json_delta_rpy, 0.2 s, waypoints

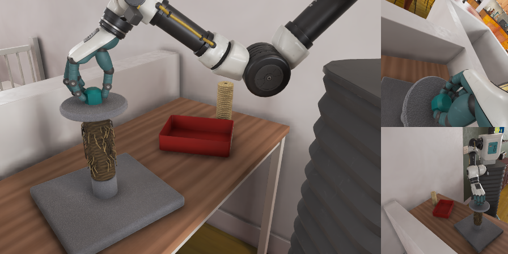R 583 -255 297, 0 -1 -100, 98 21 -1, 30, tips 16 24 124, 21 69 125, 4 69 125, -12 65 122, -28 67 109. Base. Camera 455 419 536, -12 -89 -44, -99 12 1

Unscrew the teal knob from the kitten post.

{"arm": {"position": {"x": 1.4, "y": -1.2, "z": 0.6}, "rotation": {"roll": 0.5, "pitch": 0.2, "yaw": 28.0}, "grip": 0.16, "thumb": {"thumb_x": 0.1, "thumb_y": 22.3, "thumb_z": -6.1}, "index": {"index_x": -1.1, "index_y": -11.8, "index_z": -2.9}, "middle": {"middle_x": 0.1, "middle_y": -3.6, "middle_z": -1.0}, "ring": {"ring_x": 0.0, "ring_y": -0.1, "ring_z": 0.0}, "little": {"little_x": 0.1, "little_y": -0.2, "little_z": 0.0}}, "base": {"forward": 0.1, "left": 0.1, "turn_left": 0.0}}
